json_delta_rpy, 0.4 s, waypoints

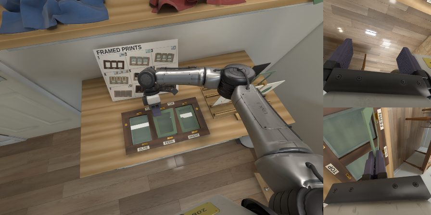R 430 -74 965, -64 3 -77, -76 13 64, 1. L 220 380 1282, 0 0 -100, 0 -100 0, 94. Base. Head -20 66. Camera 216 -20 1520, 38 -14 -91, -34 -94 0

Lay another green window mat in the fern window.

{"right": {"position": {"x": 0.2, "y": 0.4, "z": -13.8}, "grip": 0.00}}
